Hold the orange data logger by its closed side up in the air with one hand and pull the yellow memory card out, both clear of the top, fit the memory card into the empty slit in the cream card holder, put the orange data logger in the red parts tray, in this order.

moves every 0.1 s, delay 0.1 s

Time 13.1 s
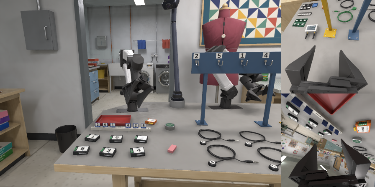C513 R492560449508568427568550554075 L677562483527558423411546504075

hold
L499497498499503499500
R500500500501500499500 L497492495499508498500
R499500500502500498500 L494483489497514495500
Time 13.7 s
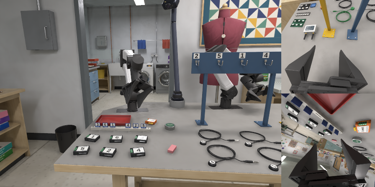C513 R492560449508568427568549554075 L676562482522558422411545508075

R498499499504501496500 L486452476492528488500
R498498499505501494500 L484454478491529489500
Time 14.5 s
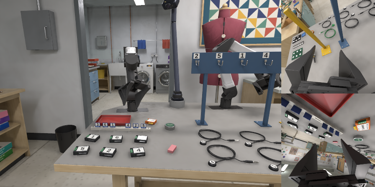C513 R489561448511574434575537555075 L670547472488549414433561543075

R500496500509498490500 L490510494488530485500
R500497500508498490500 L490514494488530484500
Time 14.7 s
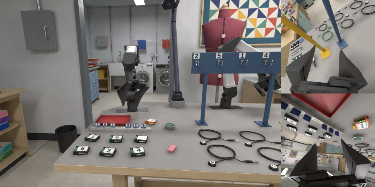C513 R488561448514577437577531555075 L669549471479547414442564550075

R500497500508499490500 L490516493488530484500
R500497500508499490500 L488517491488530483500
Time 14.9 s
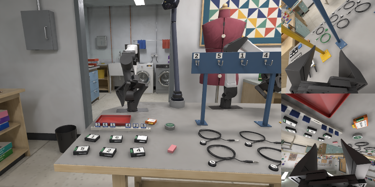C513 R487561448517578440579526556075 L668552470470545416452569555075

R500496500508499490500 L487515490488529483500
R500496500508499490500 L484512489488529483500
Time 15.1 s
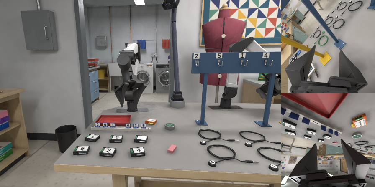C513 R487561448519580443580521556075 L666555468461544419464573558075

R499495500508499490500 L481509488489528483500
R499496500508499490500 L474503490490528483500
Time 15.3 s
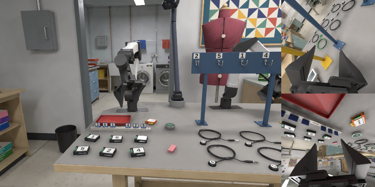C513 R486561448522581446582514556075 L663557466452544424480579558075

R499496500509499490500 L467496493491527483500
R499496500508499490500 L457489499493527483500
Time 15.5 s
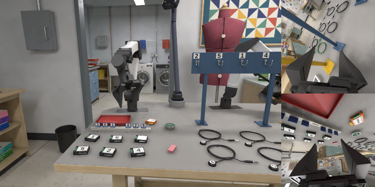C513 R485561447524582449582510556075 L660557465447544427490582556075

R500496501508499489500 L447481507494526481500
R499496501508499489500 L438475515494526479500
